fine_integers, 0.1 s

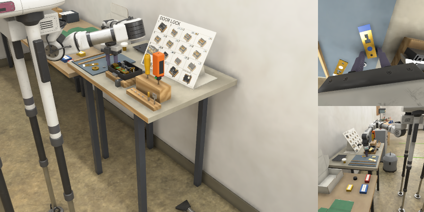R 611 155 900, -1 0 -100, 42 -91 0, 38. Base. Camera -283 -1424 1691, 53 68 -51, 79 -62 0
61109,15515,90041,-30682,-6679,126,3805,0,0,0

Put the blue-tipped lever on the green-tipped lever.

61101,15509,90052,-30680,-6684,129,5,10,8,0
